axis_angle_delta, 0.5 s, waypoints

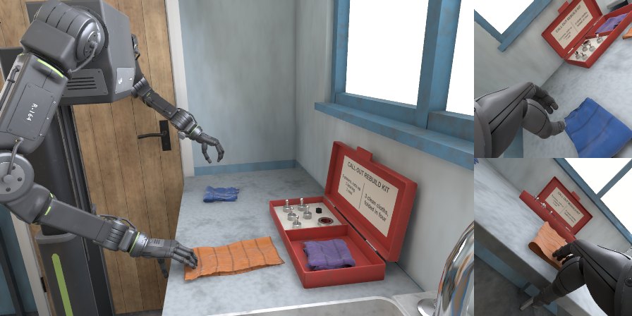R 236 -182 -5, 37 0 -93, 93 0 37, 76, tips 13 -3 105, 18 86 105, 4 86 105, -11 82 102, -23 83 88. L 353 288 151, 14 -3 -99, -98 17 -14, 23, tips 13 -22 104, 17 -57 105, 3 -57 105, -11 -57 102, -23 -58 92. Base. Camera 348 -926 514, 8 96 -28, 99 -9 -5

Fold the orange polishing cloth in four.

right position: -0.5 0.0 0.3; rotation: 0.04 1.00 -0.07 0.1; gripper: 6.1; thumb: 0.0 1.2 0.0; index: 0.0 -0.6 0.1; middle: 0.0 -0.7 0.0; ring: 0.0 -0.4 0.0; little: 0.0 -0.4 0.2
left position: 0.0 0.0 0.0; thumb: 0.0 0.1 0.0; index: 0.0 -0.1 0.0; middle: 0.0 0.1 0.0; ring: 0.0 0.0 0.0; little: 0.0 0.0 0.0
base: 0.0 0.0 0.0
